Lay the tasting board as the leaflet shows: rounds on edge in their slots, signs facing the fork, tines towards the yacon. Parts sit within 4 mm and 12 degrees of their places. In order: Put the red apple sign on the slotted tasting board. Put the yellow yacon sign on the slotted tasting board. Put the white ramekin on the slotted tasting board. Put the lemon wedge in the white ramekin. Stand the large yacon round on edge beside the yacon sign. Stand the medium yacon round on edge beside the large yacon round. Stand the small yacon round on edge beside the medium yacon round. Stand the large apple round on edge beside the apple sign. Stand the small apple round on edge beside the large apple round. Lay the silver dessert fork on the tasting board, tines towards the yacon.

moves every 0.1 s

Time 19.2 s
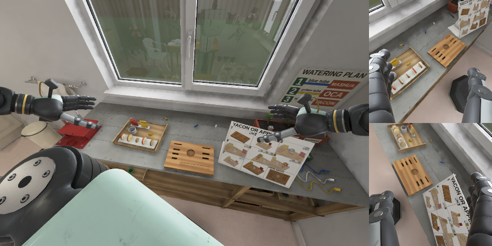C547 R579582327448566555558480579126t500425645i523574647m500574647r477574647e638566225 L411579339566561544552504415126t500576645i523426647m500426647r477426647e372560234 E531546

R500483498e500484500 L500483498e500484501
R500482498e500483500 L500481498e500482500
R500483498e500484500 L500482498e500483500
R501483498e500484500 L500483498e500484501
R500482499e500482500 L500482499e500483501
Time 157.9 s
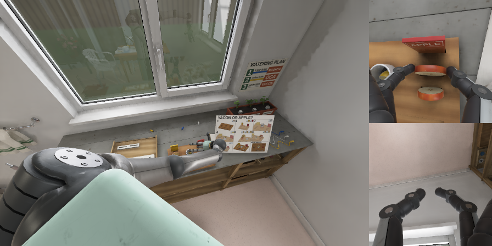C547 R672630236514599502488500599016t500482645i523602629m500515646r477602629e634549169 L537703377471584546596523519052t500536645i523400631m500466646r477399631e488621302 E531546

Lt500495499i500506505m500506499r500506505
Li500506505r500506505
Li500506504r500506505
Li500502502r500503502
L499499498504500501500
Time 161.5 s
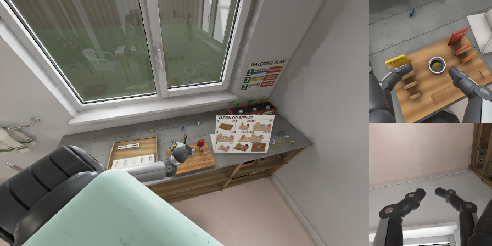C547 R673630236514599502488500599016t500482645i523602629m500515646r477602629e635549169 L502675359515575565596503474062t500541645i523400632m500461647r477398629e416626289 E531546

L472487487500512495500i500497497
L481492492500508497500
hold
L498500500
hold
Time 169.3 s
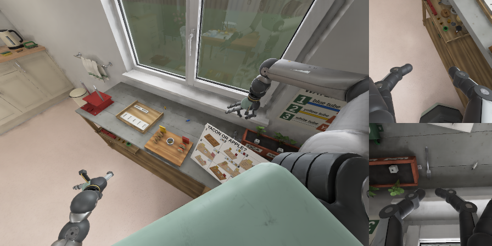C551 R591640379505600509411501545016t500482645i523602629m500515646r477602629e621547312 L392671295461574554581500559062t500541645i523398629m500461647r477398629e407621174 E475550

R506552510496501502500e481512523
R504553510497500502500e479513524
R504552508498500501500e477515522
R505552506498500501500e477523519
R505552504
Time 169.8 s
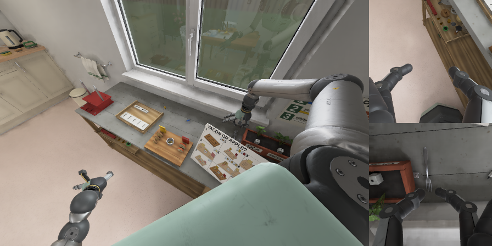C551 R594670384503600501411502546016t500482645i523602629m500516646r477602629e609556324 L392671295461574554581500559062t500541645i523398629m500461647r477398629e407621173 E475550

R504553502499500501500
R503551501
R503549500
R503541499
R501529498
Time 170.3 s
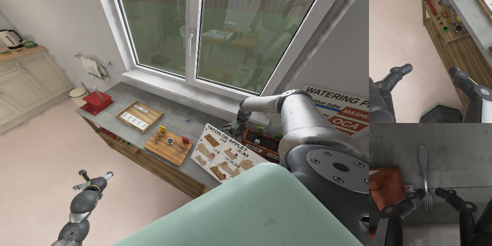C551 R596698385502600499411502546016t500482645i523602629m500516646r477602629e596573330 L392671295461574554581500559062t500541645i523398629m500461647r477398629e407621173 E475550

R500515498
hold
hold
R500498499
hold
hold
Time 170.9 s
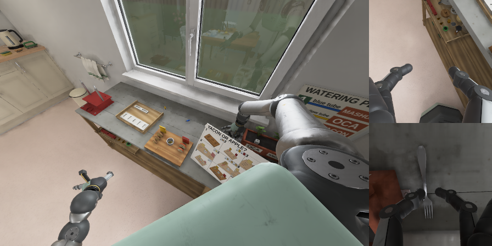C551 R596703385502600499411502546016t500482645i523602629m500516646r477602629e594577330 L392671295461574554581500559062t500541645i523398629m500461647r477398629e407621173 E475550

R506501504499500499500
R511504509498500497500
R508509507
R504511502
R502507499
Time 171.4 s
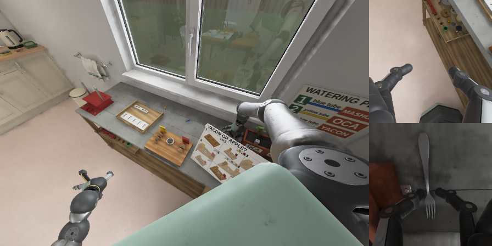C551 R600707388504600497411505546016t500482645i523602629m500516646r477602629e585584331 L392671295461574554581500559062t500541645i523398629m500461647r477398629e407621173 E475550

R501501498
hold
hold
hold
R500501498
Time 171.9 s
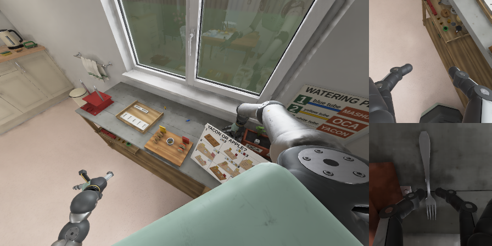C551 R600708388504600498411505546016t500482645i523602629m500516646r477602629e585585331 L392671295461574554581500559062t500541645i523398629m500461647r477398629e407621173 E475550

R500502497500500499500
R500502497
R500502499
R500502499
R500502499
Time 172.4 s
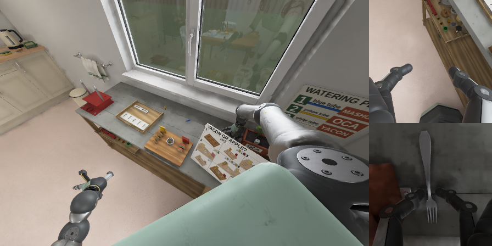C551 R600710387505600497411506546016t500482645i523602629m500516646r477602629e583587331 L392671295461574554581500559062t500541645i523398629m500461647r477398629e407621173 E475550

R500503499
R499503498
R499502498
R500498498
Rm500502501
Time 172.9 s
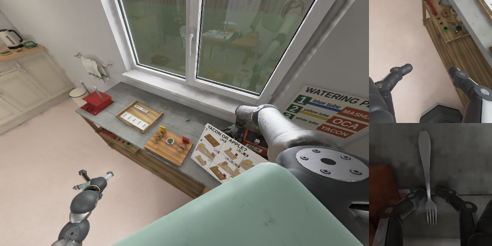C551 R600710387505600497411506546015t500482645i523602629m500515646r477602629e582589331 L392671295461574554581500559062t500541645i523398629m500461647r477398629e407621173 E475550

hold
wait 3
R500498499
R500497499t500502500m500499500
Rt500505500m500495500
hold
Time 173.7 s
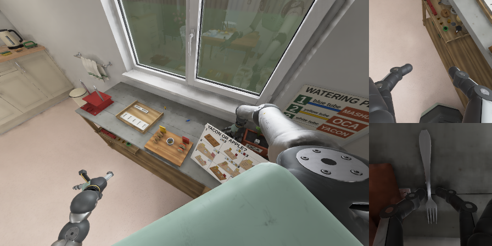C551 R600710387505600497411506546015t500483645i523602629m500516647r477602629e582588331 L392671295461574554581500559062t500541645i523398629m500461647r477398629e407621173 E475550

R499498498t500505500m500495500
Rt500505500m500495500
Rt500505500m500495500
Rt500505500m500495500
Rt500502499m500497498r500499501
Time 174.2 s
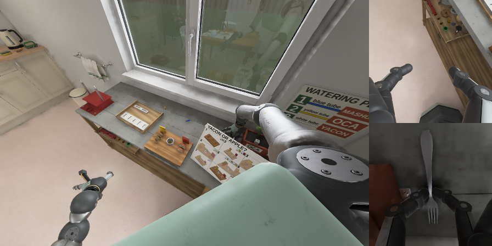C551 R600710387505600497411506546003t500489646i523602629m500509648r477602629e583588331 L392671295461574554581500559062t500541645i523398629m500461647r477398629e407621173 E475550

Rt500503498i500495504m500495497r500497503
Ri500494505r500495504
Rt500504499i500494505m500494498r500494505
Rt500504499i500494504r500494505
Ri500494504r500495504
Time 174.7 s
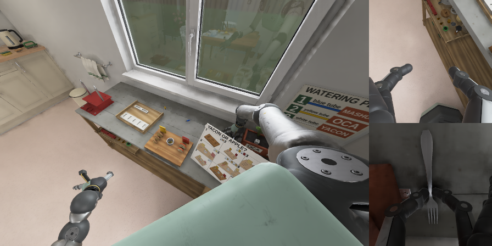C551 R600710387505600497411506546002t500489645i523595635m500509647r477596635e583588331 L392671295461574554581500559062t500541645i523398629m500461647r477398629e407621173 E475550

Rr500495504
R499496499
R499492499
R497481499
R494469497500500501500
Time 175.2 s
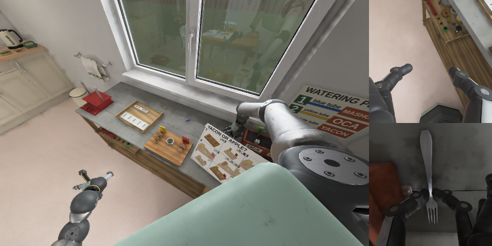C551 R599704387505600498411505546002t500489645i523592637m500509647r477592638e586583331 L392671295461574554581500559062t500541645i523398629m500461647r477398629e407621173 E475550

R492457497
R490450498
R482450502500498501500
R473455507500496501500
R463468512500495500500e489483510
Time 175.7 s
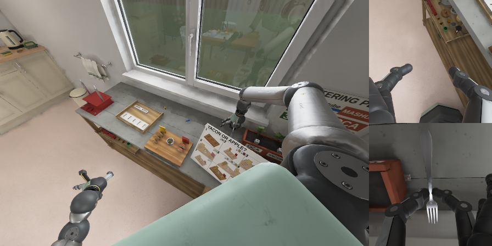C551 R589680390503600499409503542002t500489645i523592637m500509647r477592638e599564331 L391671295461574554581500559062t500541645i523398629m500461647r477398629e407621174 E475550

R454479518500493500500
R450488521500492500500
R451493521499492500500
R450494521500491500500
R451495521500491500500
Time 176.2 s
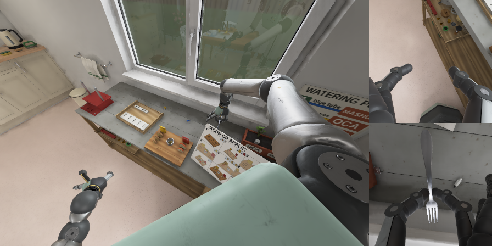C551 R563675401504600499404504527002t500489645i523592637m500509647r477592638e581563339 L392671295461574554581500559062t500541645i523398629m500461647r477398629e407621173 E475550

R450495521500491500500
R449495519501491500500
R448495516501490500500
R449496513500489500500e435513499
R446495508500487500500e438512494
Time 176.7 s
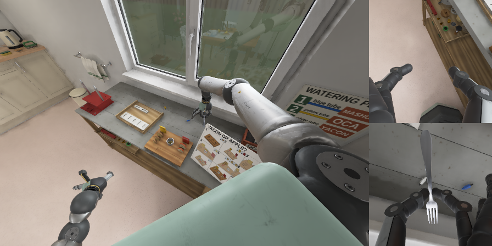C551 R535673410504600499400504508002t500489645i523592637m500509647r477592638e550569343 L392671295461574554581500559062t500541645i523398629m500461647r477398629e407621173 E475550

R446495502501485500500e447513491
R447497493501484500500e461506493
R449499485500483500500e475497495
R454500478500482500500e488489500
R459501471500481500500e499489502
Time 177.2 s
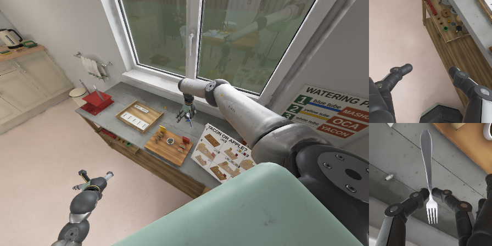C551 R507673404504600501403504476002t500489645i523592637m500509647r477592638e533568340 L392671295461574554581500559062t500541645i523398629m500461647r477398629e408621173 E475550

R463501465500481500500
R467502461500482500500
R468502458500481501500
R470502456500481501500
R470504455500481500500
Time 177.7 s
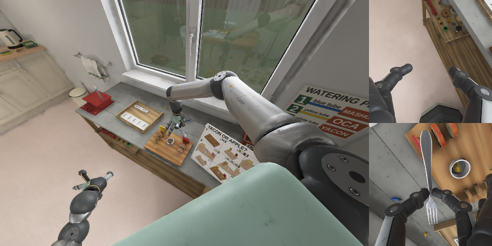C551 R488675382503600503418504443002t500489645i523592637m500509647r477592638e537562343 L392671295461574554581500559062t500541645i523398629m500461647r477398629e407621173 E475550

R471505455499482500500
R472507454499482500500
R475510455500482500500
R479517454499482500500e483507495
R485523455499484501500e483511495
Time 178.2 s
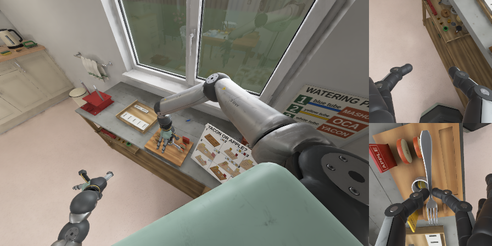C551 R474681357502600502442503418002t500489645i523592637m500509647r477592638e531563341 L392671295461574554581500559062t500541645i523398629m500461647r477398629e408621173 E475550

R490530460499486501500e489522493
R493534466500489500500e491531491
R498533479500494500500e491528491
R500527492
R501515499500499501500
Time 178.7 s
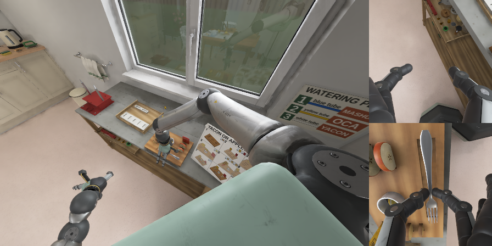C551 R472698345502600502454503411002t500489645i523592637m500509647r477592638e526575337 L392671295461574554581500559062t500541645i523398629m500461647r477398629e408621173 E475550

hold
hold
hold
hold
hold
R501500500
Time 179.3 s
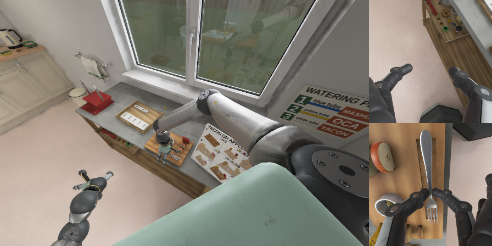C551 R472698345501600502454502411002t500489645i523592637m500509647r477592638e526576337 L392671295461574554581500559062t500541645i523398629m500461647r477398629e408621173 E475550

R502500501
hold
hold
hold
R500499500
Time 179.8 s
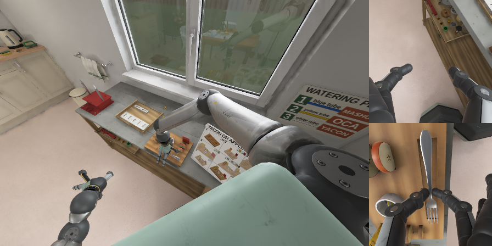C551 R472699345501600502454502411002t500489645i523592637m500509647r477592638e526576337 L392671295461574554581500559062t500541645i523398629m500461647r477398629e408621173 E475550

R498500501
R497502502501501500500
R497502502
R497501502501500500500
R497501502
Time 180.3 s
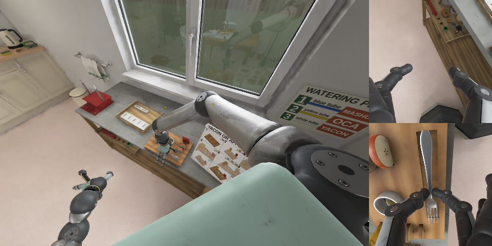C551 R470700347501600503454504412002t500489645i523592637m500509647r477592638e524577336 L392671295461574554581500559062t500541645i523398629m500461647r477398629e408621173 E475550

R498502501
R500504501
R501505500
R501505499
R501504499
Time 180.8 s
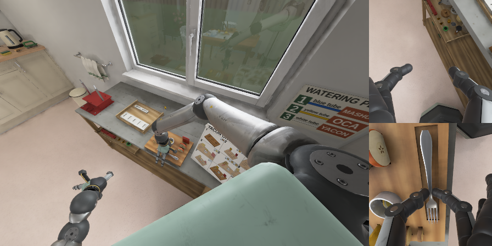C551 R469702347501600504454504411002t500489645i523592637m500509647r477592638e522579334 L392671295461574554581500559062t500541645i523398629m500461647r477398629e408621173 E475550

R501504499
R501505499e501509496
R501504499e502511496
R502502500
hold
